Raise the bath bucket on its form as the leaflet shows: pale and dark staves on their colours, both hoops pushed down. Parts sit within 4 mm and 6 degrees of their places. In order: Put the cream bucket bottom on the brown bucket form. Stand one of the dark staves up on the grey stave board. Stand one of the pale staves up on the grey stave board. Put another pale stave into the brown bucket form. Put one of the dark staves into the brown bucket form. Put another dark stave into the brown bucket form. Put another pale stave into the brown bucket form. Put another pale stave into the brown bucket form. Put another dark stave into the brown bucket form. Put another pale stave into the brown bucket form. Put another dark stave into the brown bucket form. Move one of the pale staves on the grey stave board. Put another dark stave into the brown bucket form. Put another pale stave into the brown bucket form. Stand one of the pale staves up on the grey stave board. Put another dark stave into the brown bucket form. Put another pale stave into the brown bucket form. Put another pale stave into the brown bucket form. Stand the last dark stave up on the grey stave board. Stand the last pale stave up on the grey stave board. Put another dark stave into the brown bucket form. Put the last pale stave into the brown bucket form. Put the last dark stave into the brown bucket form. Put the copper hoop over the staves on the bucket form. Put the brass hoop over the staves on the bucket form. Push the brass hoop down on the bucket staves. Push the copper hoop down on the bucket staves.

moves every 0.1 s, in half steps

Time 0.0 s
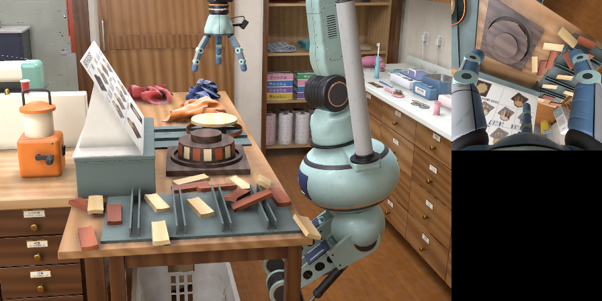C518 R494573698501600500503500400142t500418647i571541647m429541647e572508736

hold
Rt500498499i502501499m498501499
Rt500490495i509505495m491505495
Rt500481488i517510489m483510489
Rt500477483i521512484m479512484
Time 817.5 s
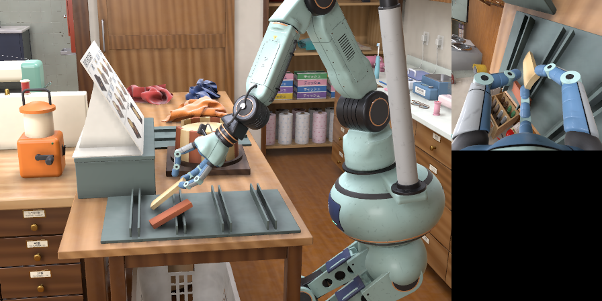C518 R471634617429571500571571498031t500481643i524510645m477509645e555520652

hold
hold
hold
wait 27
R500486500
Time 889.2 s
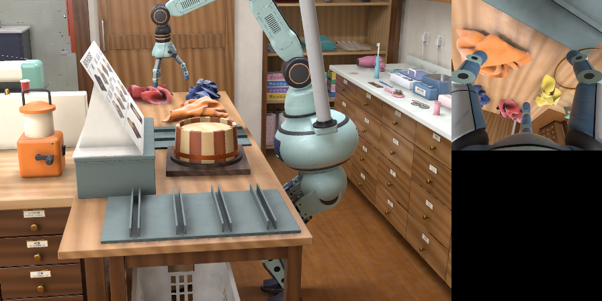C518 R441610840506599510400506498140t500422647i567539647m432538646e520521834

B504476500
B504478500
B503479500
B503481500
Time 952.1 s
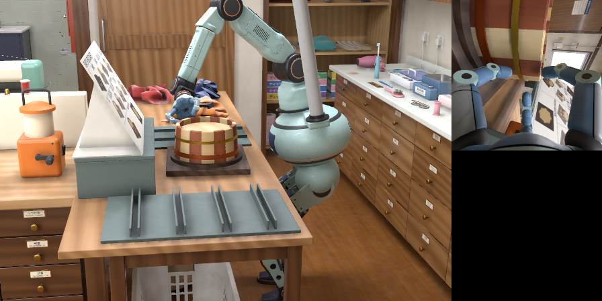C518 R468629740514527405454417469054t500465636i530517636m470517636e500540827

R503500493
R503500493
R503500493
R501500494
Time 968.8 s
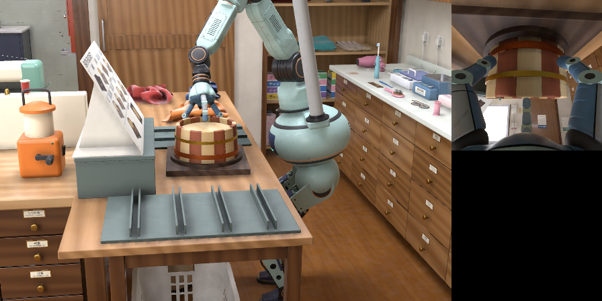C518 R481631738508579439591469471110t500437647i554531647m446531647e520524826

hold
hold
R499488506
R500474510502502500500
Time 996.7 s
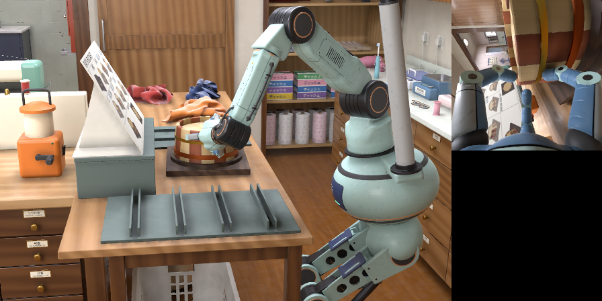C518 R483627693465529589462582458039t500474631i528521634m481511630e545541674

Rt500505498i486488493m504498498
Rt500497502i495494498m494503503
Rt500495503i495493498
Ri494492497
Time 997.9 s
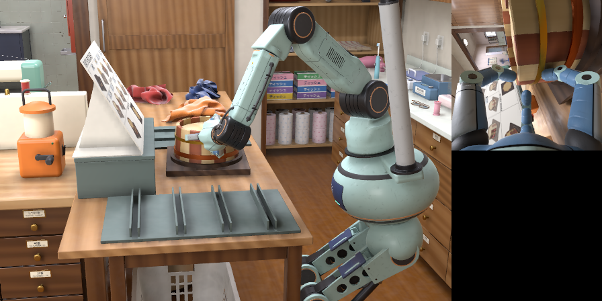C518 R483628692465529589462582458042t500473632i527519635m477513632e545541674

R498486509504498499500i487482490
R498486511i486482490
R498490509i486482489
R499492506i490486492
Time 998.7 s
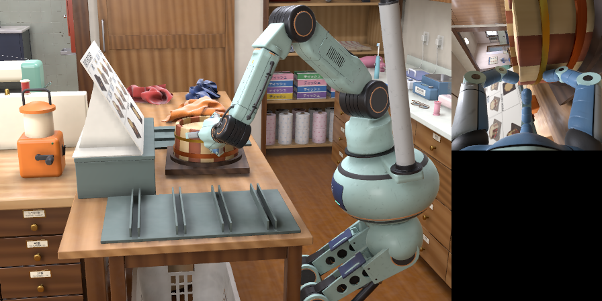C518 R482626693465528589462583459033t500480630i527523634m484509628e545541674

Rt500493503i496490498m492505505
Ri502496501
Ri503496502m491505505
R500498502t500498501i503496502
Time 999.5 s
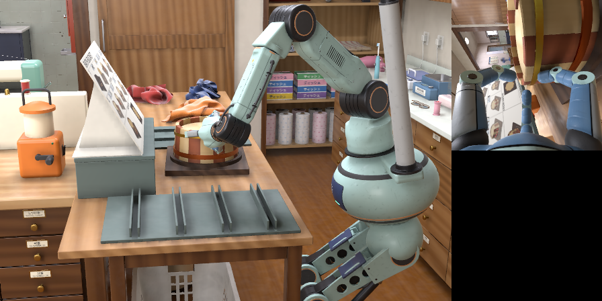C518 R482625693465528589462583459038t500473633i522516633m477513633e546540675

R501496506
Ri503493501
Ri503492501
Ri503491501
Ri503491500
Ri503490500
hold
Ri503489500
hold
Ri503488500
R503500506i503488499
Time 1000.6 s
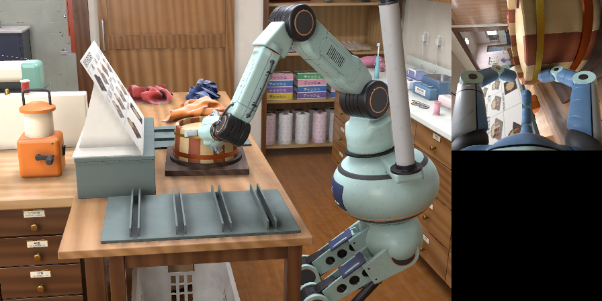C518 R482625693465528589462583459039t500473633i524516633m477513633e546540675

R503502506
R503502507i503488499
R503502506
R503502506
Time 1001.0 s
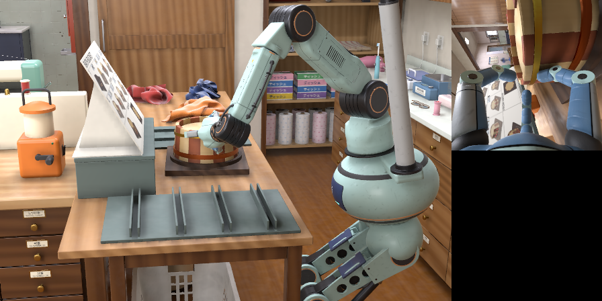C518 R482625693465528589462583459037t500473633i523513632m477513633e545540674

R503502506
R503502506
R503504506
Ri505492500
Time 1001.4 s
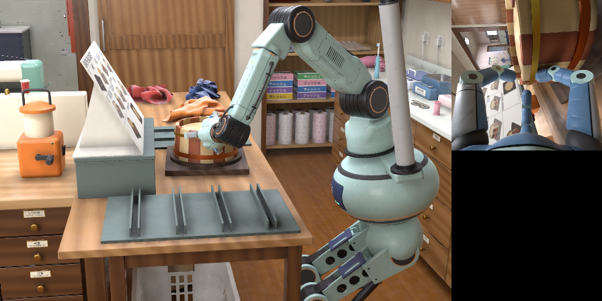C518 R482626693465528589462583459036t500473633i522511632m477513633e545541674

R503504506
Ri506494501
R505504503i506495502
R505504503i507496502
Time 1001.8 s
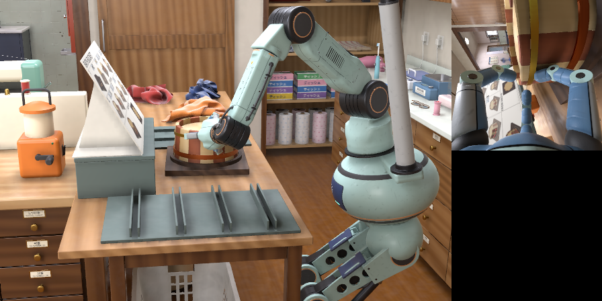C518 R482627693465528589462583459036t500473633i522509631m477513633e545541674

R503504504i507497503
Ri507498503
Ri508499503
Ri507502504
Ri507503504
Ri507504504
Ri508503504
Ri508503505
R501502504i508504505
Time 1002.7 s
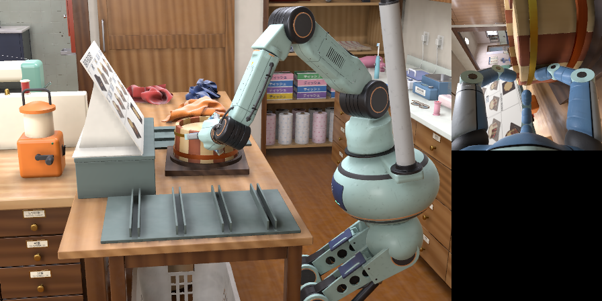C518 R482627693465528589462583459037t500473633i524509631m477513633e545541674

R500500502i508505505
R500500502
R502500502i506505504
Ri505505504
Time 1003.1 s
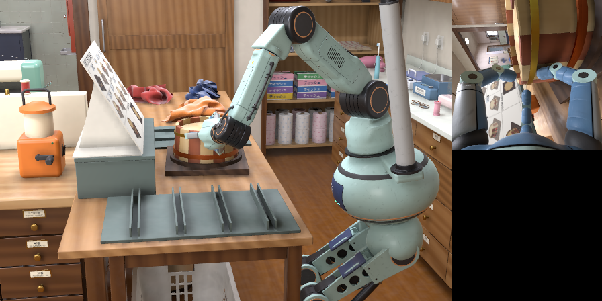C518 R482626693465528589462583459039t500473633i527512633m477513633e545541674

R500504502i504505503
R500506502i502505503
R498508502i502504502
R498508502i501503501
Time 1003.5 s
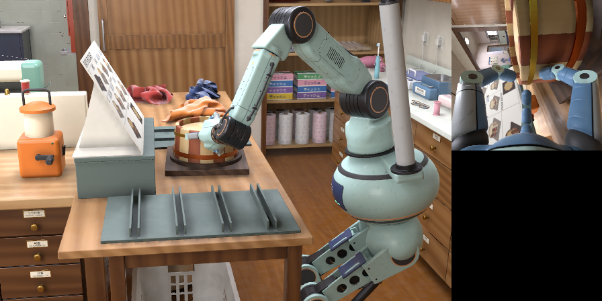C518 R482627693465528589462583459041t500473633i527515635m477513633e545541674

R500508502i500502501
R500506502i500501500
R500506502i499500500
Ri499499500
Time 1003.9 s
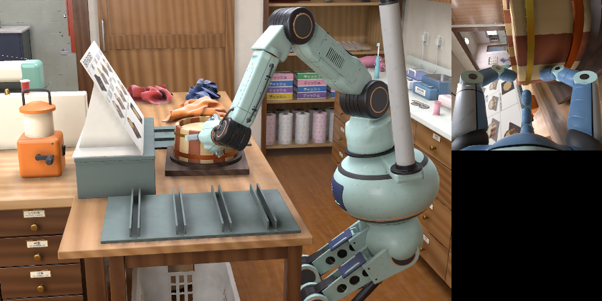C518 R482628693465528589462583459040t500473633i525516634m477513633e545542673

R500504500i499499500
R500506500i499498500
hold
Ri500498499
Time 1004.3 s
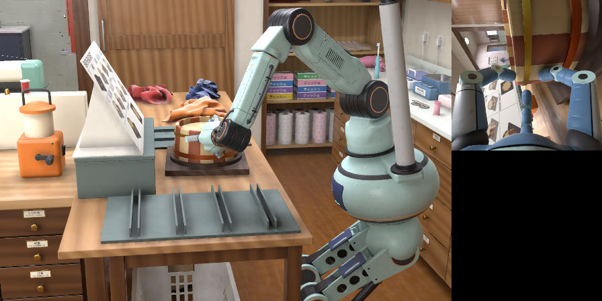C518 R482628693465528589462583459039t500472633i524514633m477513633e544542673

Ri499499499
Rt500501500
hold
Rt500502500
hold
R500502500
R499500496
R500498492
R503498483t500502499
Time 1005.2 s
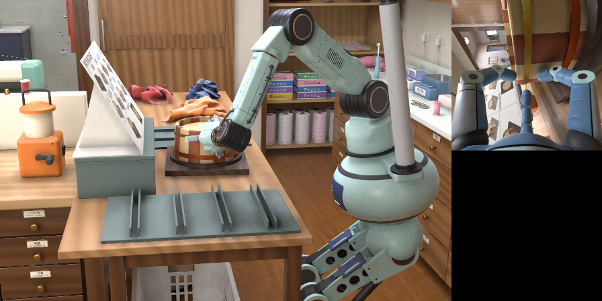C518 R482628691465528589462583459038t500473633i523514633m477513633e544543673

R504496477
R503496473t500500499
R503498473t500493501i506503502m494504502
R503500483t500489508i513507512m487508512
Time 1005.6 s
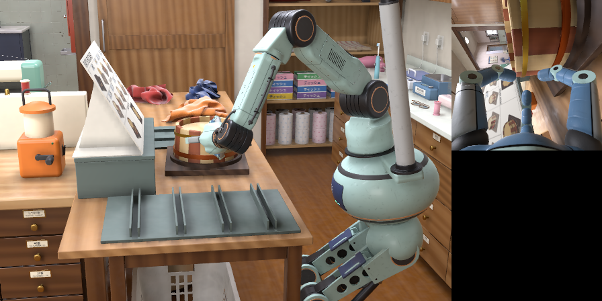C518 R483628686465528589462583459044t500470633i526515634m474515634e545543670

Rt500474514i523514513m476514513
Rt500473512i520512509m480511509
Ri515509503m484509503
hold
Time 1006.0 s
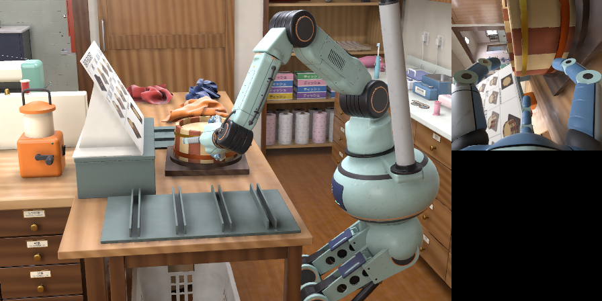C518 R483628686465528589462583459098t500443648i549529646m451529646e545544670

Ri504502500
Rt500498499i502501500
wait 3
R495502497500496500500
R493504493500492500500
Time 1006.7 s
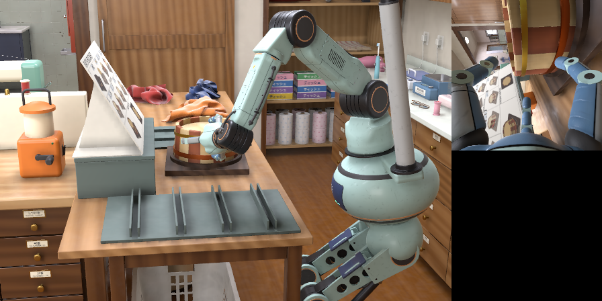C518 R483628685464528589463583459104t500440647i552530646m448530646e545544670

R492506489500488500500
R490508490502486500500
R491510494502488500500
R492510500500490500500
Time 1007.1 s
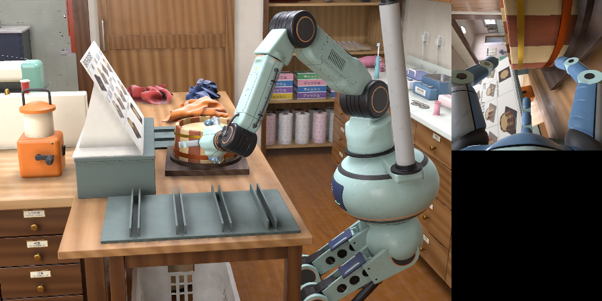C518 R481629684456527586467584456104t500440647i552530646m448530646e545544669

R495508505
R496506511
R498506511
R500504508
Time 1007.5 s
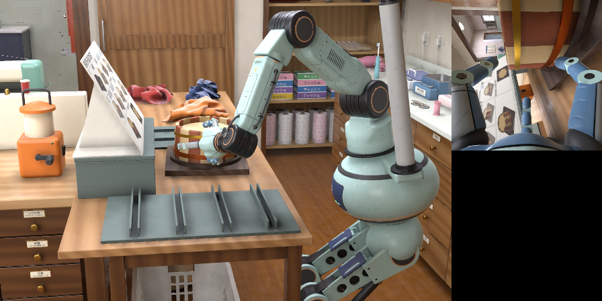C518 R480631685454527584468583455104t500440647i552530646m448530646e545544670

hold
hold
hold
R500502502
R501504504
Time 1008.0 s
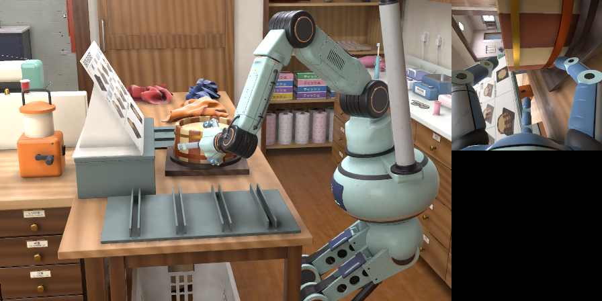C518 R480631686454527584468583455104t500440647i552530646m448530646e545544670

R501506504
R501506504
R500506502
hold
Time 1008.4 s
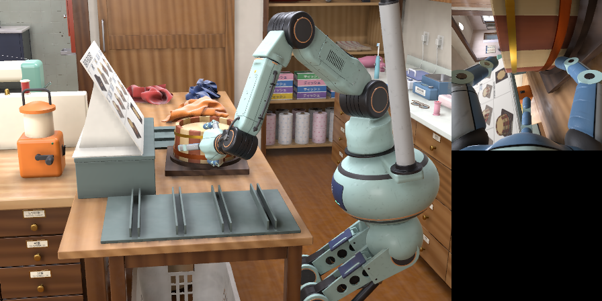C518 R480633687454527584468583455104t500440647i552530646m448530646e544544670

R500504500
R500504500
R500506500
hold
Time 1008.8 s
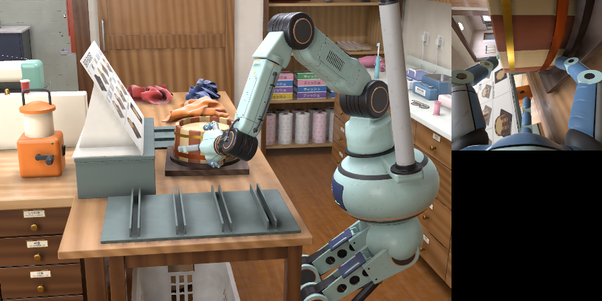C518 R480634687454527584468583455104t500440647i552530646m448530646e544545670

R500504500
R500504500
R500506500
hold
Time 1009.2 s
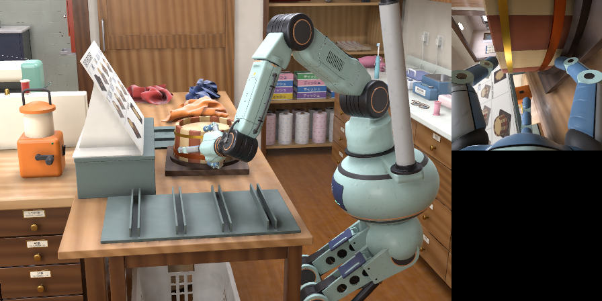C518 R480634686454527585468583455103t500440647i551529646m448530646e544546669

R500504500
hold
R500500500i502502500
Ri502503500
Rt500501500
Ri503503500
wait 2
Ri503504500
R500500500
R500498502i504504500
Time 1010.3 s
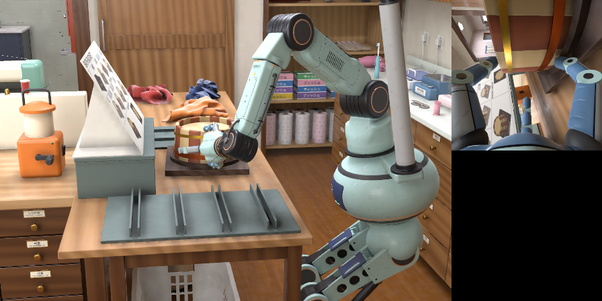C518 R480634686454527584468583455103t500440646i551529647m448530646e544546669

hold
R499500504
R499502506
R497502507i504503499
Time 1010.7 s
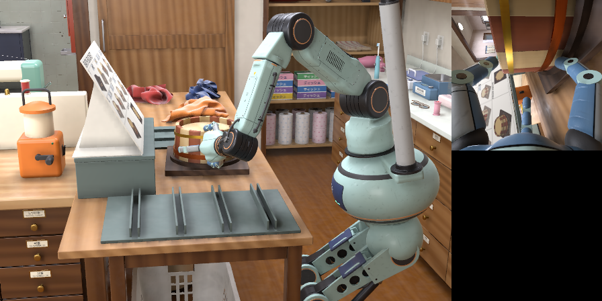C518 R480634687454528584468583455104t500440646i551530647m448530646e544545670

R500500500
Ri505503499
hold
R500502500
hold
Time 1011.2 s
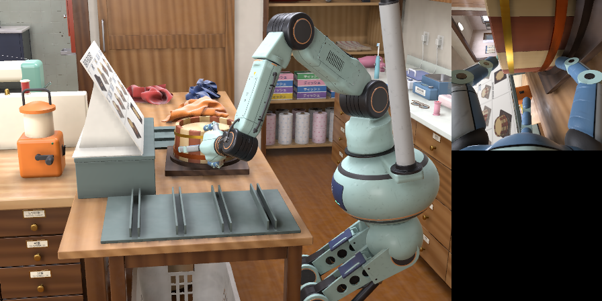C518 R480634687454528584468583455104t500440646i552530646m448530646e544545670

hold
R498500500
R498498500
R498498502
Ri503502500
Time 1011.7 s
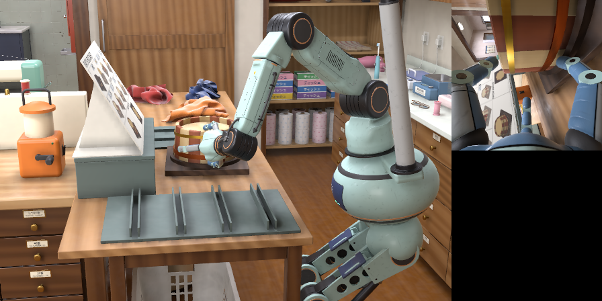C518 R480634687454528584468583455105t500440646i553531646m448530646e544545670

R501500504
R499500506i502501500
R499500506
R499502506i502501500
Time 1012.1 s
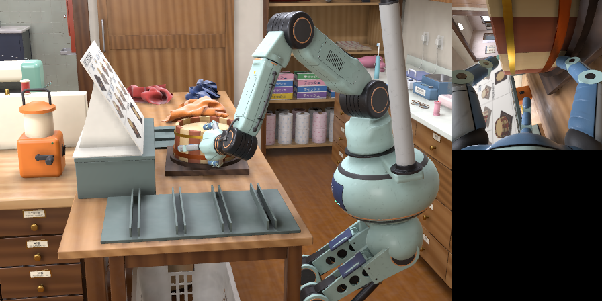C518 R480634688454528584468583455105t500440646i553530646m448530646e544545671

R499502506
Ri501501500
R499500504
hold
hold
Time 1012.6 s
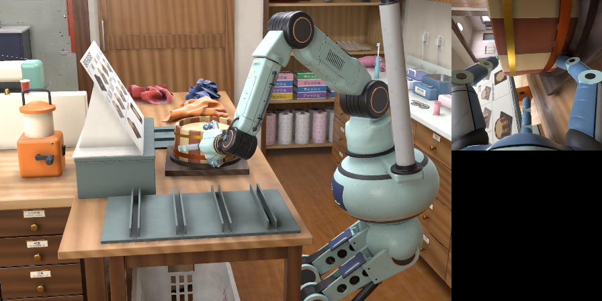C518 R480633688454528584468583455105t500440646i553531646m448530646e544544671

hold
R499498504i501500500
R499496504
R499494504i500499500
Ri499498501
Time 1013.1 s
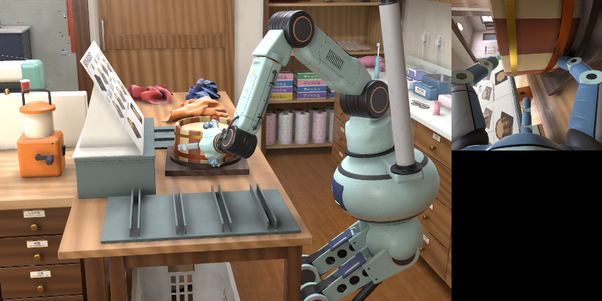C518 R480633689454528584468583455106t500440646i554533646m448530646e544544671

R500494502
R500494502i498496501
R499494504i497495501
hold
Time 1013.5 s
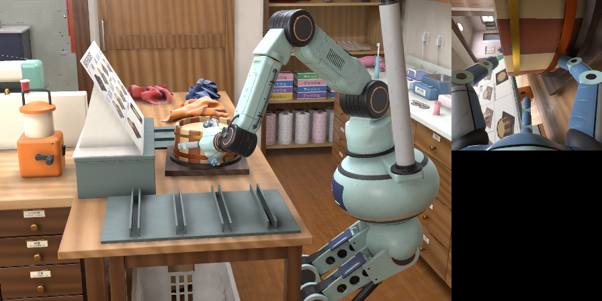C518 R480632689454528584468583455107t500440646i555534646m448530646e544543671

Ri496494501
Ri495493501
Ri495492501
Ri494491501
R498498502
R499496504i494491501
R499494504
R499494504i494490500
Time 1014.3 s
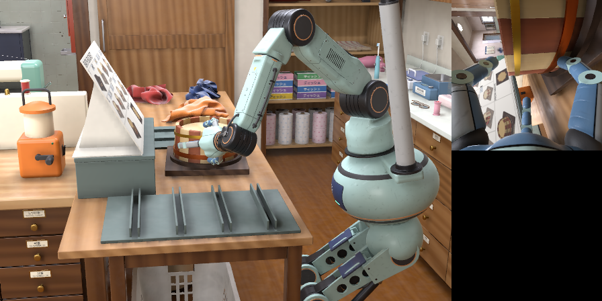C518 R480631689454529584467583454106t500440646i554533647m448530646e545543672

Ri493489500
R501496504
Ri492488500
Ri491487500
hold
R498494502i491486501
Ri490486501
R501492504i490485501
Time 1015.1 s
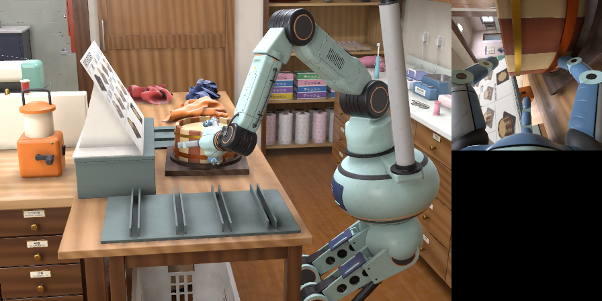C518 R480631689454528584467583454107t500440646i555533646m448530646e545543672

R501492504
Ri489484500
Ri491486500
R497496505
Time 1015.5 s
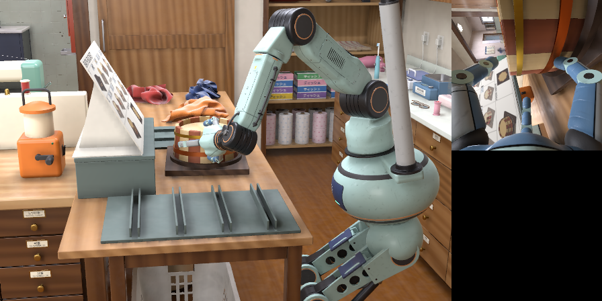C518 R480631688455529584467583454103t500440646i551528646m448530646e545542672

hold
R499496506i493490500
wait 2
R499498504i494491500
R498500502i495491501
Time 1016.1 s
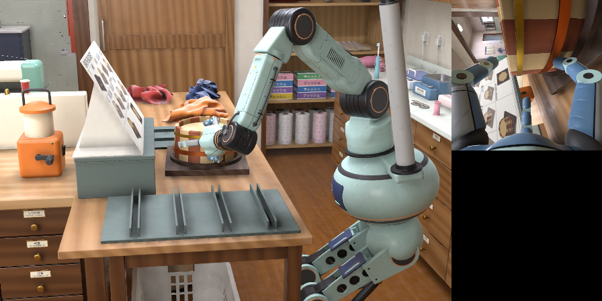C518 R480631688455529584467583454102t500440646i550527646m448530646e545542672

Ri495492501
R498502502i496493501
R498502500
R498502500i497495500
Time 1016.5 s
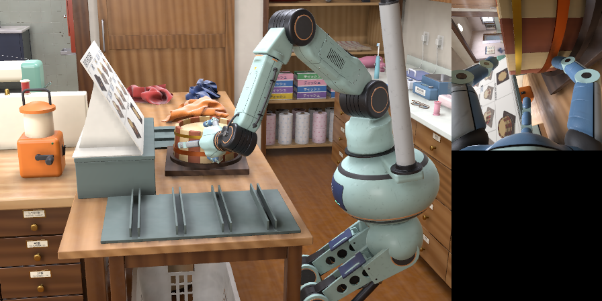C518 R480631688455528584467583455101t500440646i550525647m448530646e545543671

R500502500i498497500
R500502498i498498500
R499502496i499500500
R501502494i500501500
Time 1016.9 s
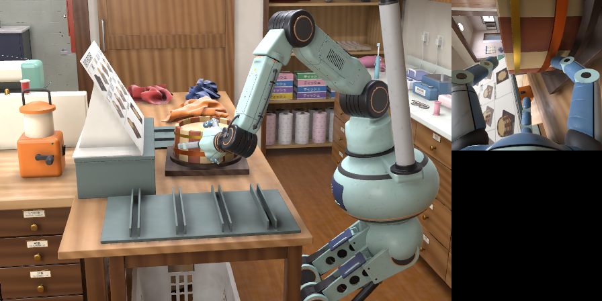C518 R480632687454528585468583455100t500440646i549524647m448530646e545544671

R502498489i502504500
R501494485i503505499
R501494484
R502496487
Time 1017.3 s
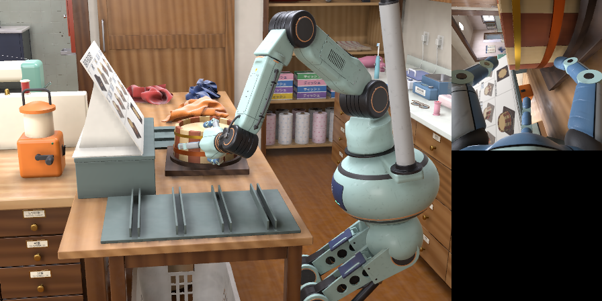C518 R480631684454527584468583455103t500440646i551529646m448530646e545544670

R501498494i501501500
hold
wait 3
R500494500
R500490502
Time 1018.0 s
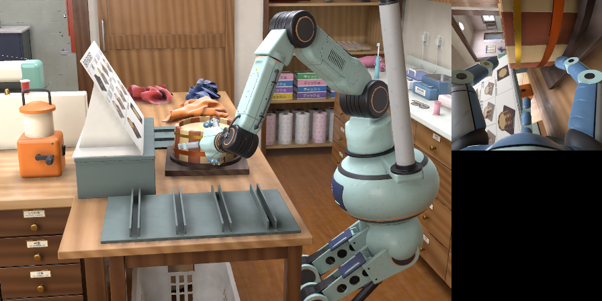C518 R480630684454527584468583455104t500440646i552530646m448530646e545544669

R501488504
R499490504
R498490502
R498490502
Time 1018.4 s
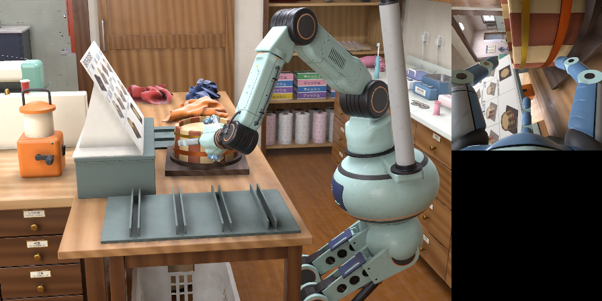C518 R480628685454527584468583455104t500440646i552530646m448530646e547542671

R500488502
R500488502
R498488502
R499490504
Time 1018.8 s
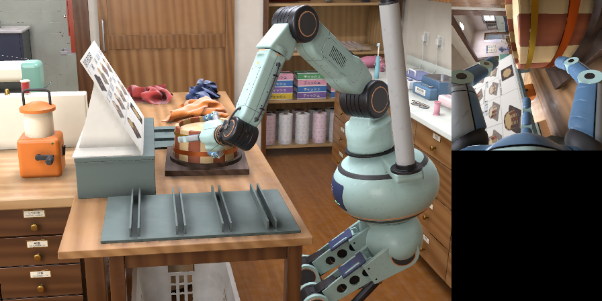C518 R480625685454527584468583455104t500440646i552530646m448530646e547540672

R500494508
R498498511
R498498511
R500500508
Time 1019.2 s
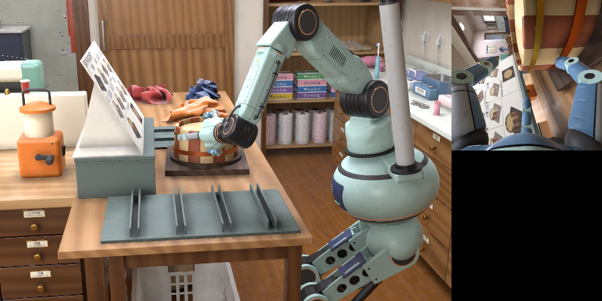C518 R480624687454528584468583455104t500440646i552530646m448530646e547539673

R499500506
R499500506
R499500506
R499502504
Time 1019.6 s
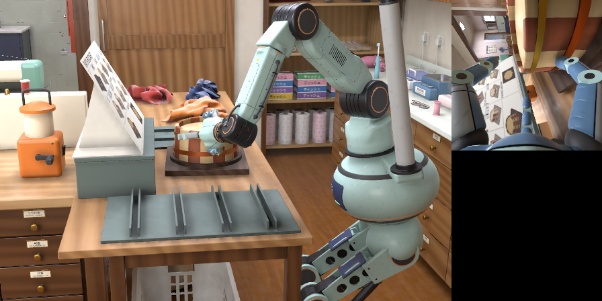C518 R480624688454527584468583455104t500440646i552530646m448530646e547539673

R499502504
R499500504
hold
R500500500
